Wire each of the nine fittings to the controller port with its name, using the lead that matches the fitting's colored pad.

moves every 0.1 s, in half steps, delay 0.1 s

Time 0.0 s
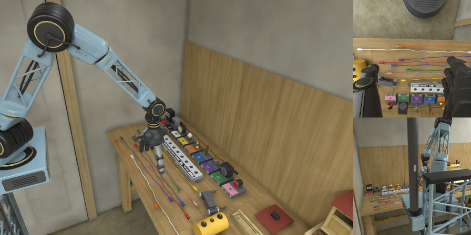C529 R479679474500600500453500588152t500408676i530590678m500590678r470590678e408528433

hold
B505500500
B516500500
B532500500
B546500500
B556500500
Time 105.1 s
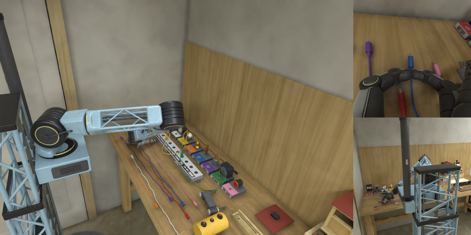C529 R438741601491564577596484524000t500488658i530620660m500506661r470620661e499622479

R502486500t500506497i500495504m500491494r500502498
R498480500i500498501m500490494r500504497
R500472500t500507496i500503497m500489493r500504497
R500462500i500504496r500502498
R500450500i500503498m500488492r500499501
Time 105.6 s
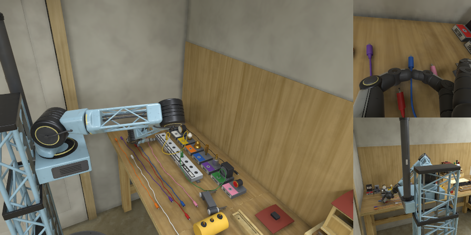C529 R439736601492563577596483524000t500488658i530613667m500507661r470618663e498616478

R500436500t500508496i500502498m500487492r500497502
R500440500t500508495i500502499m500486491r500495504
R498466500t500509495
Ri500496503m500485490r500496503
Rt500510494m500484489r500499501
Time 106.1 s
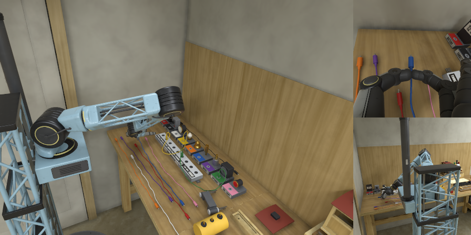C529 R439725601492564577596483524000t500488658i530614666m500507661r470613667e497605478

Rm500483489r500499500
R502496498m500483488r500499501
R514478491499498494500t500511493i500498501m500482488
R527458482499494487500i500498501m500481487r500501499
R534456477497488477500t500512493i500497502r500501499
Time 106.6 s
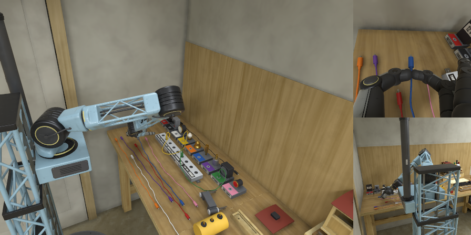C529 R441722600493564577595481525000t500488658i530609669m500507661r470608670e495599476

R538470478495484468500i500495503
R537480482494482464500i500495503m500480486r500502499
R533484481493480466500t500512492
R533484481493480466500t500514491i500497501m500477484
R533486483493480466500
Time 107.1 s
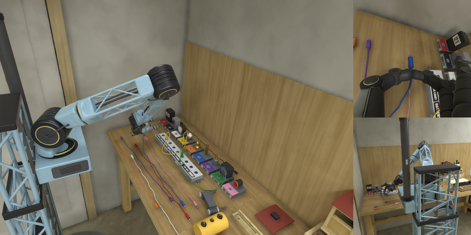C529 R450716594499568573581458540000t500489658i530604673m500507661r470607671e487578480

R530486484492480465500m500476483r500502498
R528486484492478465500t500515490i500498501m500475482r500503498
R528486486492478465500t500516489i500499500m500475481r500502498
R530488486493478468500m500474480r500499501
R527488488493478468500t500517489i500501499r500499500
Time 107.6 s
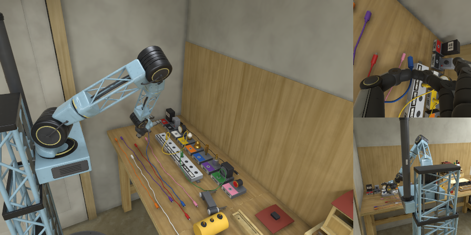C529 R457712590507571570556439556000t500489658i530600674m500507661r470610669e477563486

R528488486491478467500t500517488i500502499m500473479r500499501
R525488487491478467500i500502499m500472479r500502498
R525490489491478469500t500518488m500471478e464464523
R524490487491476469500t500518487m500471477
R524488487491476469500t500519487m500470476
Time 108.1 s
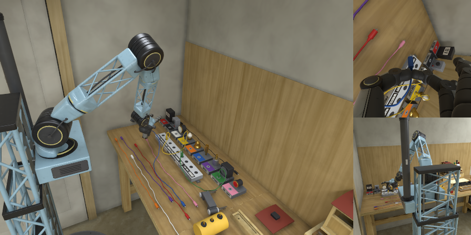C529 R464709587513573567525432569000t500489659i530602673m500507662r470607671e468554492

R522488486489476469500t500519486r500505496
R523490489489476469500t500520486m500469475
R523490489488476471500i500499501m500468474
R524490487488474471500t500520485m500468473r500505497
R522490486488474471500t500521485i500498501m500467473
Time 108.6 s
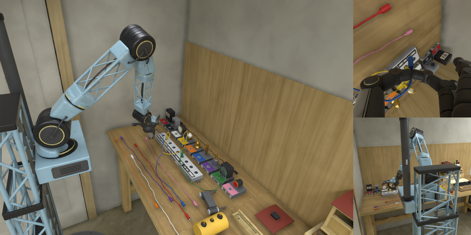C529 R470707584518575564491437577000t500489659i530602673m500507662r470606671e459547498

R522492486488474471500t500521484m500467472
R521492488488474471500i500498501m500466471
R524492487488474471500t500522483m500466470r500501499
R522492485488476473500i500498501m500465470
R522494485488476473500t500523483m500465469
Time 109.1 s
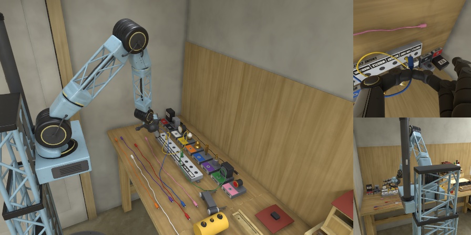C529 R476705580523576561457451576000t500489659i530600674m500507662r470608670e451542502

R524494485488474473500t500523482i500498501m500464468
R526498485486474472500r500503498
R528498484486474472500t500524482i500498501m500463467
R528500484486474472500t500524481m500463466r500503498
R531504482483474474500i500498501
